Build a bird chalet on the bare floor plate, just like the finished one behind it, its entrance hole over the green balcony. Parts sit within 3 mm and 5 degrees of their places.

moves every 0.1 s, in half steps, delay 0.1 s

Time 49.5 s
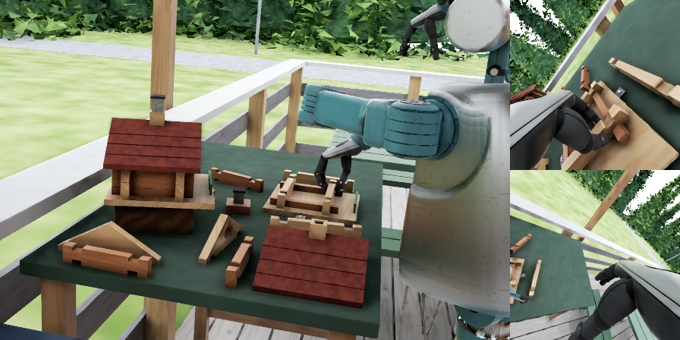C516 R617526665500600500443500582096t515488623i521606624m504606625e682529653 L562618634495599486597502477017t515469625i521437625m503437626e542556581

L496442500503500499500t500504500i500496500m500496500
L490426502505500498500t500505500i500495500m500496500e486448491
L472424502511500496500e474430481
L454436505516500494500e460428468
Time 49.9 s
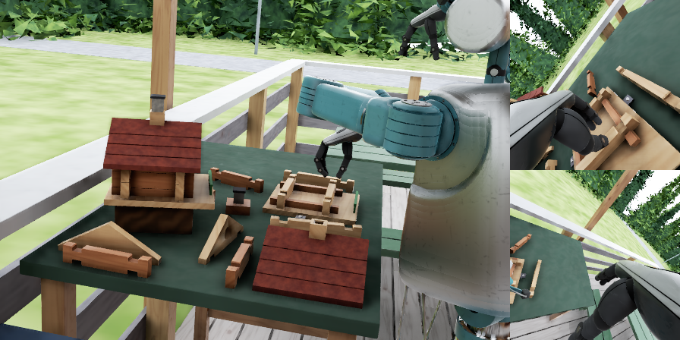C516 R617526665500600500443500582096t515488623i521606624m504606625e682529653 L561606634496599488597502477024t515472625i521434625m503434625e540549580

L449454505514500493500m501499500e457450464
L455468505512500494500
L471478506
L485486504503500499500
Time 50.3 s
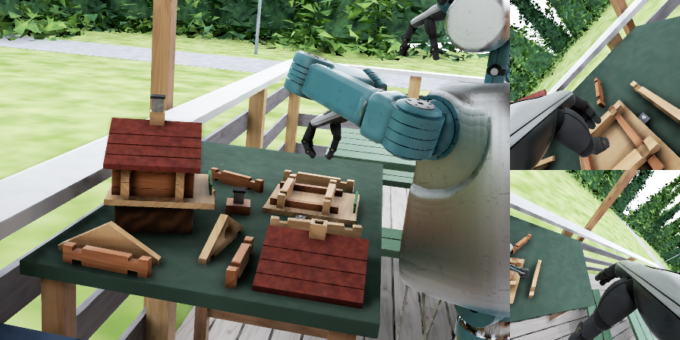C516 R617526665500600500443500582096t515488623i521606624m504606625e682529653 L552595636500600499597500477028t515475625i521432625m504432625e532538573

L495494502
L498498499
hold
hold
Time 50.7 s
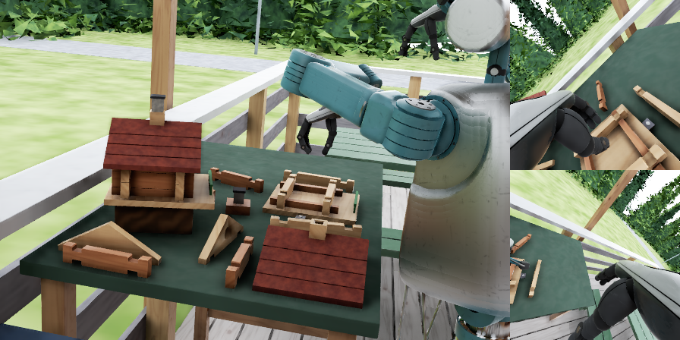C516 R617526665500600500443500582096t515488623i521606624m504606625e682529653 L549593636500600500597500477028t515475625i521432625m504432625e531537572

hold
B500499504
B500498510
B500496518
B501495525
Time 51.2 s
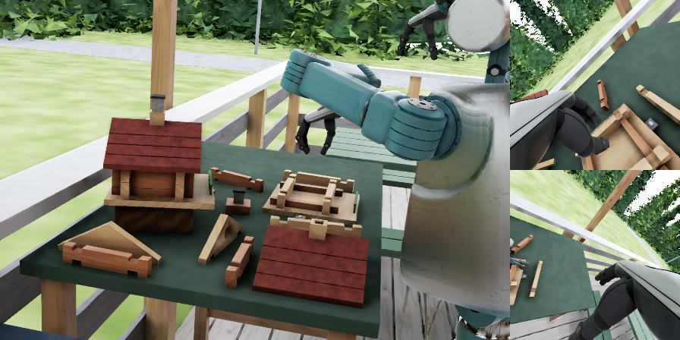C516 R614526665500600500441500581096t515488623i521606624m504606625e680529654 L548593635500600500598500479028t515475625i521432625m504432625e530537570

B501493531
B501492538
B501491544
B501489550
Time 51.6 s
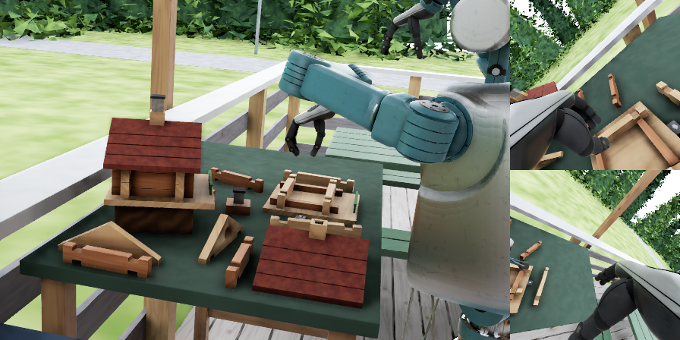C516 R602526664500600500433500574096t515488623i521606624m504606625e670529659 L540593627500600500599500489028t515475625i521432625m504432625e529537562

B502488556
B502487561
B502487565
B502486569
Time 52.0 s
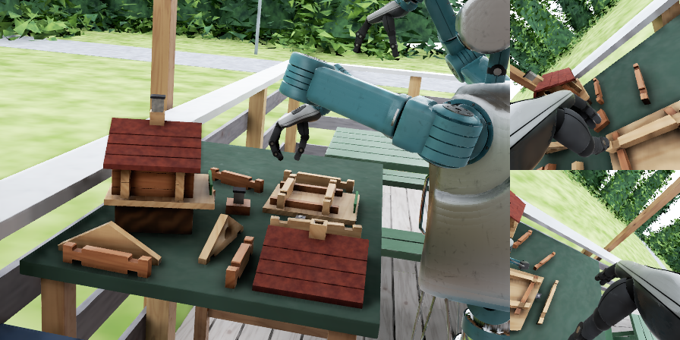C516 R583526659500600500421500561096t515488623i521606624m504606625e651529667 L528593612500600500600500507028t515475625i521432625m504432625e529537547

B502485572
B502484575
B503483578
B503483580
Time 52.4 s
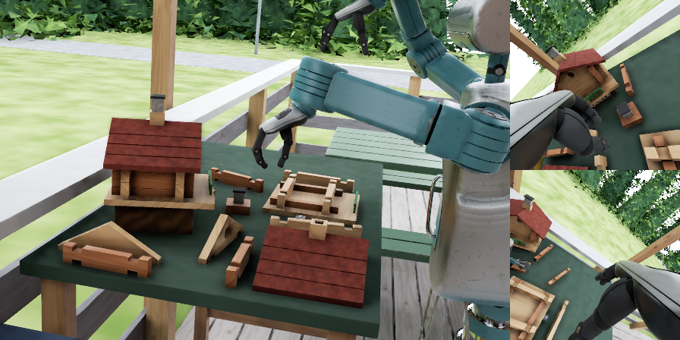C516 R559526649500600500409500541096t515488623i521606624m504606625e625529671 L517593589500600500595500530028t515475625i521432625m504432625e533537527

B503483580
B503483581
B503483581
B502483580
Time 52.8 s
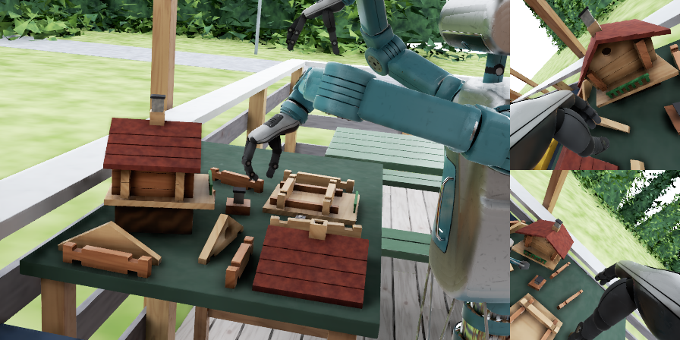C516 R537526631500600500401500517096t515488623i521606624m504606625e595529670 L511593563500600500585500553028t515475625i521432625m504432625e542537507

B502484578
B503484576
B503485573
B502485570
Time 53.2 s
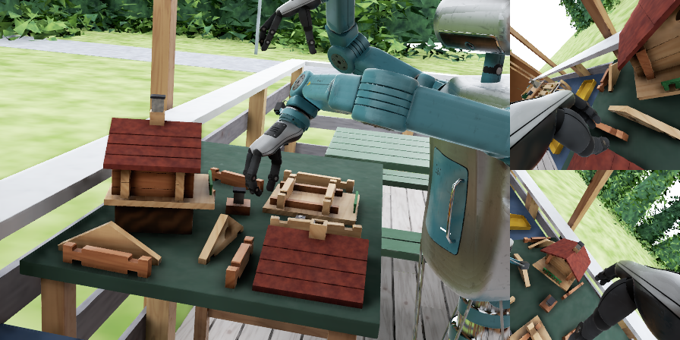C516 R521526609500600500400500492096t515488623i521606624m504606625e567529661 L512593537500600500569500572028t515475625i521432625m504432625e556537489

L500500500 B502486566
B502487561
B502488556
B501489551
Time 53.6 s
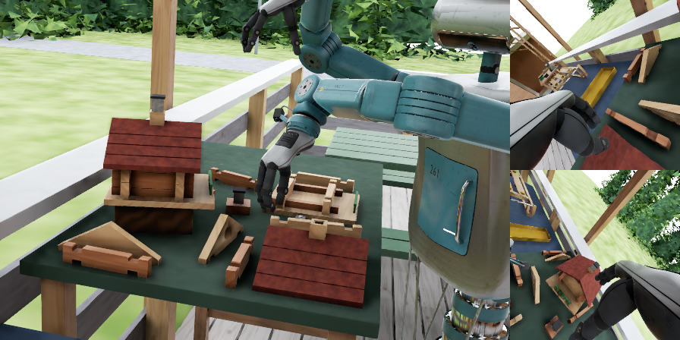C516 R512526589500600500404500473096t515488623i521606624m504606625e546529648 L517593516500600500553500585028t515475625i521432625m504432625e570537478

B501491546
B501492539
B501493533
B501494526
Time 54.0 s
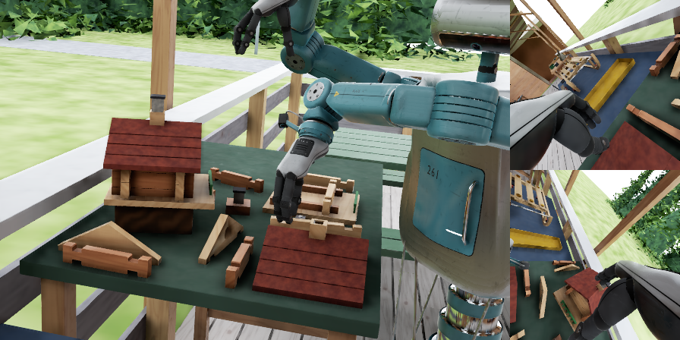C516 R508526574500600500408500460096t515488623i521606624m504606625e533529636 L523593502500600500541500591028t515475625i521432625m504432625e582537472

B500496519
B500498512
hold
hold
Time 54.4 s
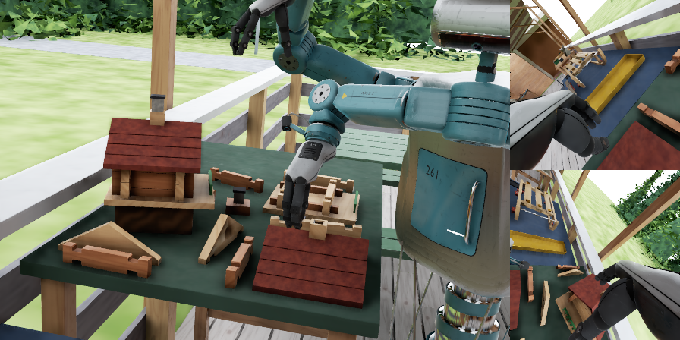C516 R507526568500600500411500455096t515488623i521606624m504606625e528529631 L526593497500600500537500593028t515475625i521432625m504432625e587537470

hold
hold
hold
hold
R502496514t500505501i500495501m500495500e506496516
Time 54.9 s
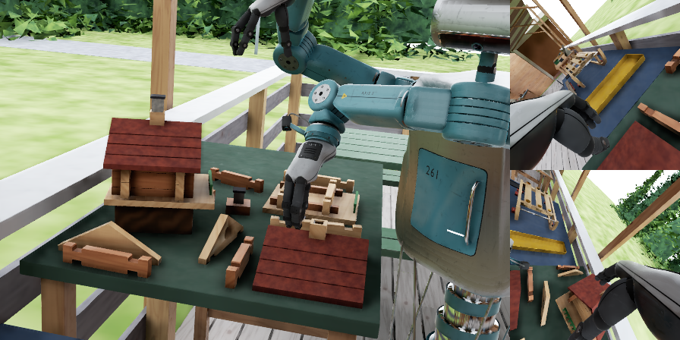C516 R507526568500600500411500455096t515488623i521606624m504606625e528529631 L526593498500600500537500593028t515475625i521432625m504432625e587537470

R501494531t500510501i500490501m500489500e509498528
R494506555t500511501i500488501m500488500e512512550
R483526574t500513500i500488500m500488500
R470542586500498500500t500512500i500489500m500488500
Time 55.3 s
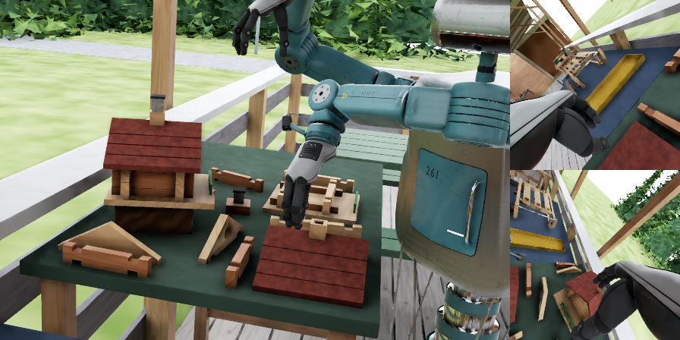C516 R506527577500600499411500455081t515499624i521594626m504595625e530530637 L526593497500600500537500593028t515475625i521432625m504432625e587537470

R461550588t500512500i500489500m500488500
R458554584500498500500t500513500i500489500m500488500
R455558581499496502500t500511500i500489500m500488500
R451560579499496502500t500510500i500489500m500489500
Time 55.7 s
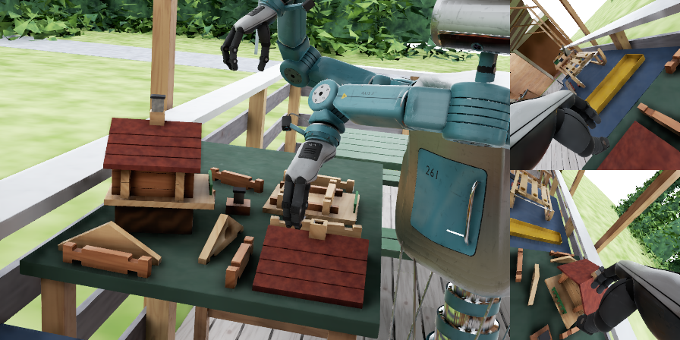C516 R498538595499600499412499453051t515514624i521579626m504580625e535540654 L526593498500600500537500593028t515475625i521432625m504432625e587537470

R449562575499494502500t500507500i500494500m500495500
R449564571498492504500t500502500i500496500m500496500
R448566568497492505500t500499500m500499500
R446570567497490505500t500503499i500496499m500497499
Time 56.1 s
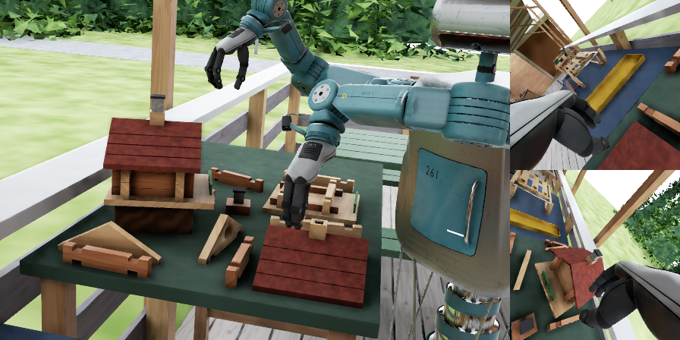C516 R486552611497600498414497449035t515521625i521571626m504571625e544548667 L526593498500600500537500593028t515475625i521432625m504432625e587537470

R444572562497488505500t500502500i500500499m500499500
R444574557497484507500t500503500i500498500m500499500
R444578553494480508500t500500501i500502500m500501500
R445582547492476512500
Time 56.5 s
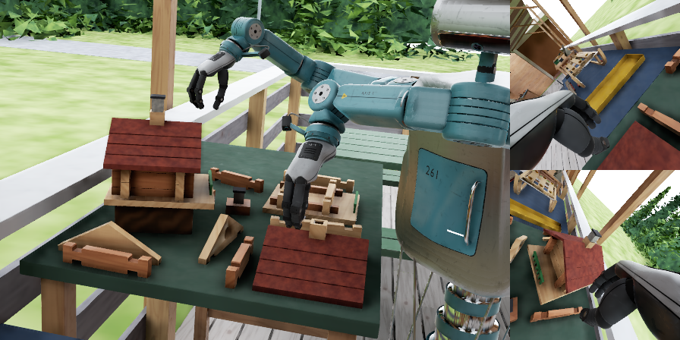C516 R474568624494600494420492440031t515523624i521569625m504570625e552551674 L526593498500600500537500593028t515475625i521432625m504432625e587537470

R446584539490474513500i500501500
R453584529490470513500t500500499
R460580514490466513500
R468572502488466512500e465524470
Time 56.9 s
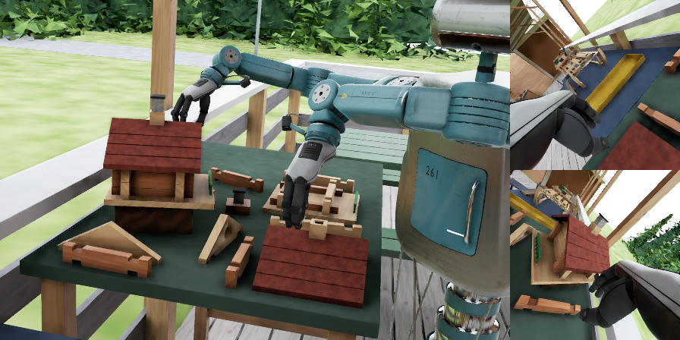C516 R463586631487598484436480426032t515523624i521570625m504571625e551554673 L526593498500600500537500593028t515475625i521432625m504432625e587537470

R476564491486466511500
R485554480486466511500
R491554472487466509500
R498546466488470507500
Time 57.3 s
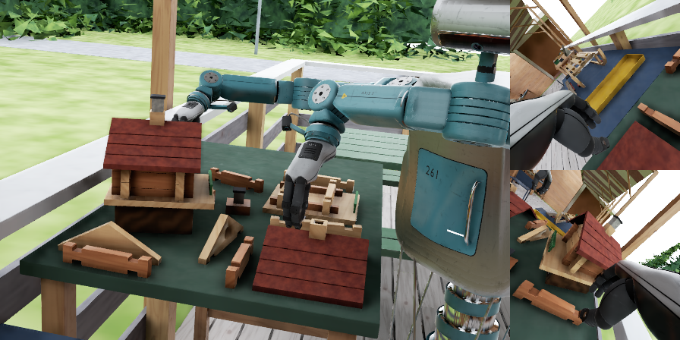C516 R458599628486594470459467415033t515523624i521570625m504571625e543561665 L526593498500600500537500593028t515475625i521432625m504432625e587537470

R503542461488472506500
R506536465490478502500
R507532470493484501500
R505526485497492501500
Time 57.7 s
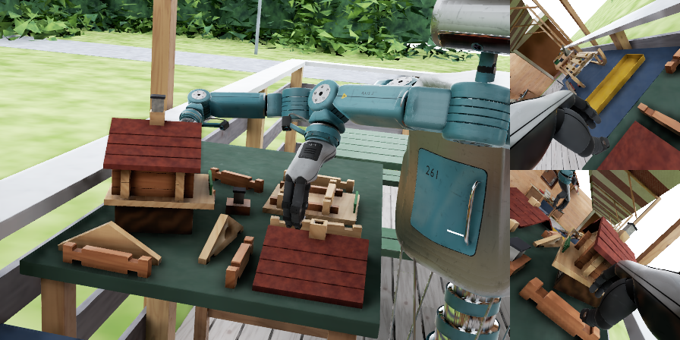C516 R459608620489591460476458412033t515523624i521570625m504571625e536567654 L526593498500600500537500593028t515475625i521432625m504432625e587537470

R502520496
R500510500
R500504500
hold
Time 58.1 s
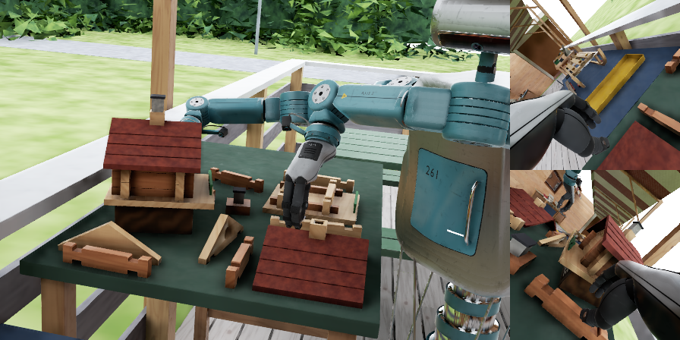C516 R459611619490591459478458412033t515523624i521570625m504571625e535569652 L526593498500600500537500593028t515475625i521432625m504432625e587537470

hold
R500508500
R500520500
R500530500
R500536500
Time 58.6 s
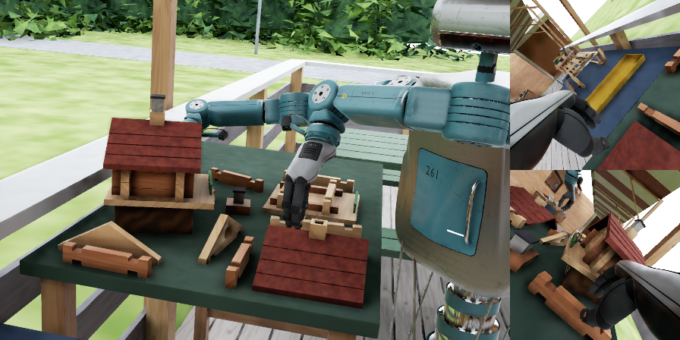C516 R459614619490591459478458412033t515523624i521570625m504571625e534570651 L526593498500600500537500593028t515475625i521432625m504432625e587537470

R500534500
R500528500t500501500i500498500m500498500
R500518500t500504500i500496500m500496500
R500510500i500496500m500496500
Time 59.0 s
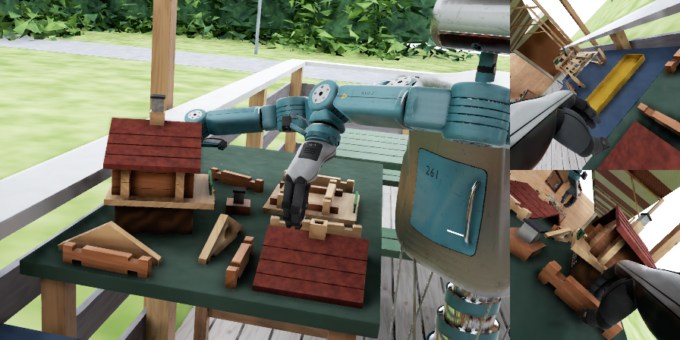C516 R459621619490591459478458412031t515523624i521569625m504570625e532573646 L526593498500600500537500593028t515475625i521432625m504432625e587537470

Ri500496500m500496500
R500502500t500503500i500496500m500496500
Ri500496500m500496500
Rt500503500i500496500m500496500
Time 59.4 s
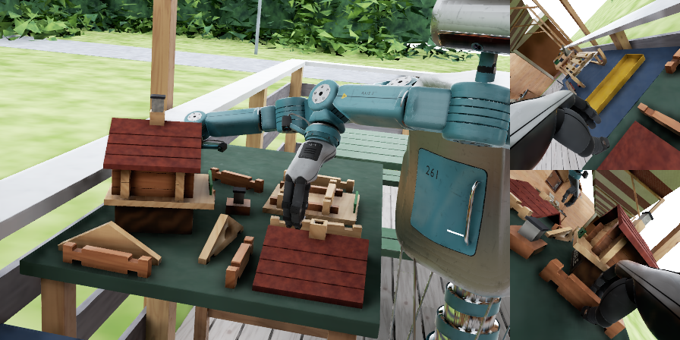C516 R459622619490591459478458412022t515528624i521564625m504565625e532573644 L526593498500600500537500593028t515475625i521432625m504432625e587537470

Rt500503500i500496500m500496500
Rt500499500m500496500
Rt500501500i500499500m499500500
Rt500506499i500497499m500500499
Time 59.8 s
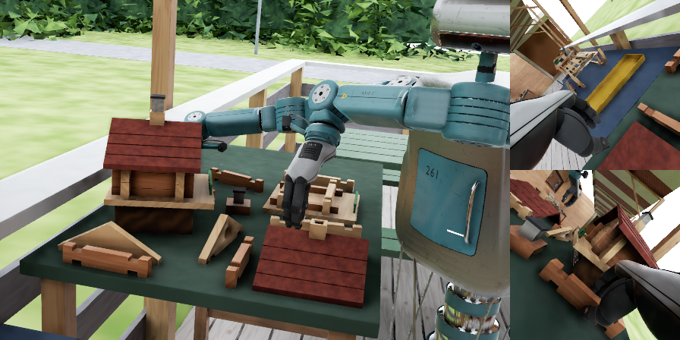C516 R459622619490591459478458412018t515528624i521561625m504561625e532573644 L526593498500600500537500593028t515475625i521432625m504432625e587537470

Rt501511497i500495498m500499499
Rt501512497i500494498m501497499
R500498500i500493498m500496499
R500486500
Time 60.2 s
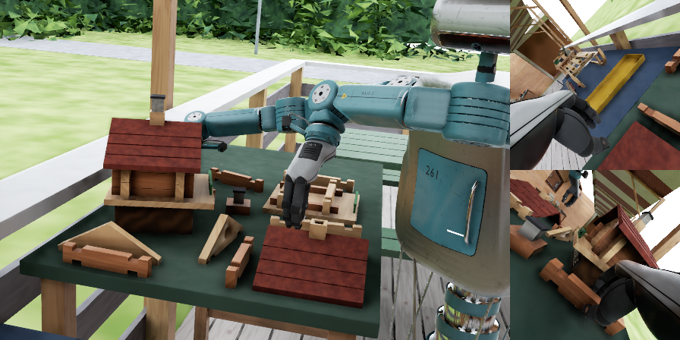C516 R459622619490591459478458412015t516531624i521560625m504561625e532573644 L526593498500600500537500593028t515475625i521432625m504432625e587537470

R500472500i499493498m500496499
R501454503t501511497
R505440509
R518436528
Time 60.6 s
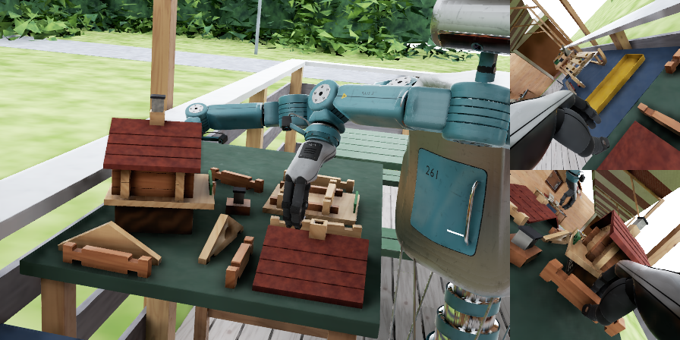C516 R459614619490591459478458412015t516530624i521560625m504560625e534571649 L526593498500600500537500593028t515475625i521432625m504432625e587537470

R530444548
R534458554
R533470551e532478544
R527480542e525480532
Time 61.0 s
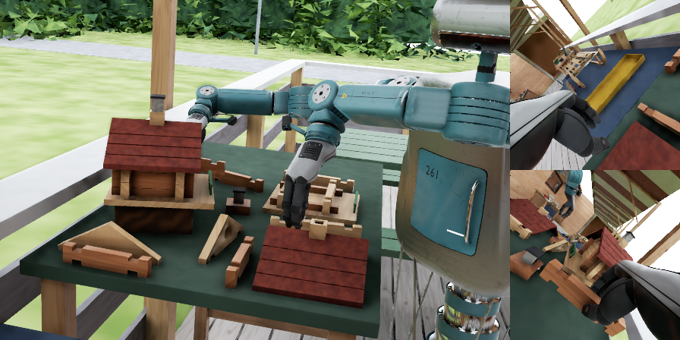C516 R465604629489591459478458412015t516530624i521560625m504560625e541567661 L526593498500600500537500593028t515475625i521432625m504432625e587537470

R521486534e518486522
R514492522
R509496513
R504498506
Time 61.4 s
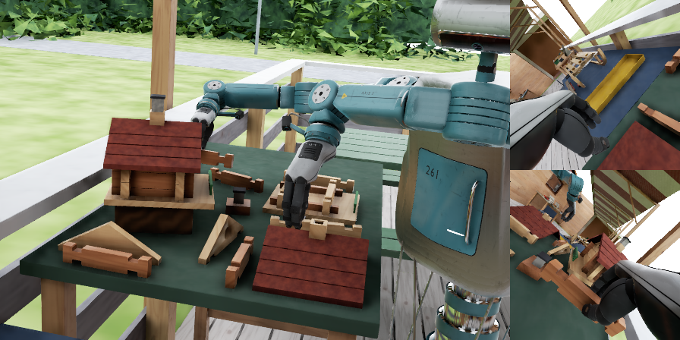C516 R469601635490591459478458412015t516530624i521560625m504560625e545563667 L526593498500600500537500593028t515475625i521432625m504432625e587537470

R501498503
hold
hold
B499500499
B495495493
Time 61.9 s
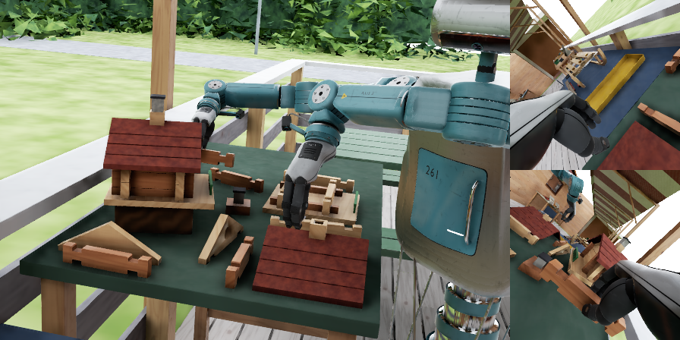C516 R470601636490591459478458412015t516530624i521560625m504560625e546563667 L526593498500600500537500593028t515475625i521432625m504432625e587537470

B488486483
B479477472
B471469461
B465463453
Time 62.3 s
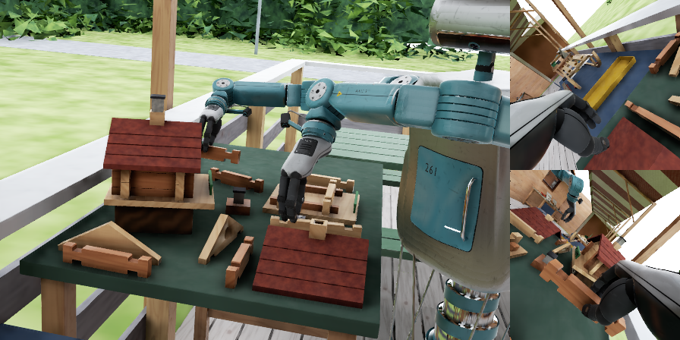C516 R475601651488591460474458413015t516530624i521560625m504560625e553563679 L524593510500600501541499591028t515475625i521432625m504432625e585537480

B460459448
B458458445
B458458444
B460459447
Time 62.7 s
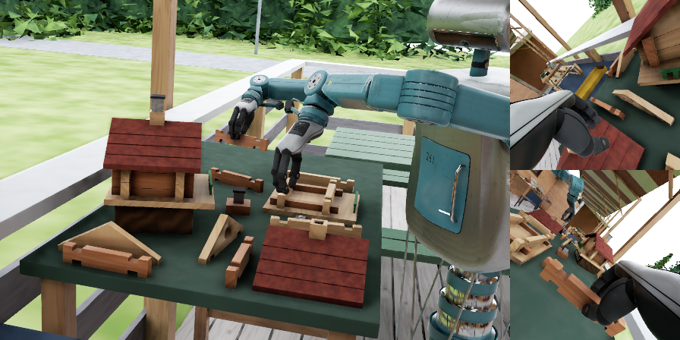C516 R499601701481591462460458419015t516530624i521560625m504560625e580563716 L525593554500600500555500583028t515475625i521432625m504432625e579537514

B464463452
B469469459
B477476469
B486485480
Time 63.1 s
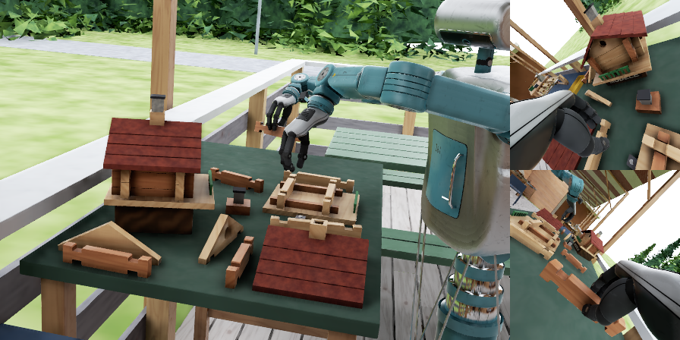C516 R529601744476590465448457426015t516530624i521560625m504560625e611563746 L532593595500600500567500574028t515475625i521432625m504432625e580537547

B494494492
hold
hold
hold
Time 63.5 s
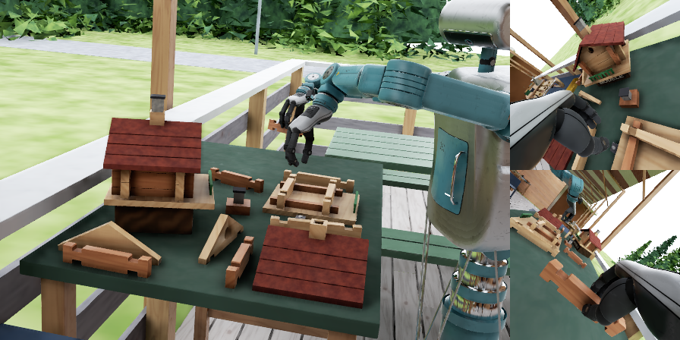C516 R537601753475591466446458428015t516530624i521560625m504560625e619563752 L535593604500600500570500572028t515475625i521432625m504432625e581537555

hold
hold
hold
R502488492 L497486492500502500500
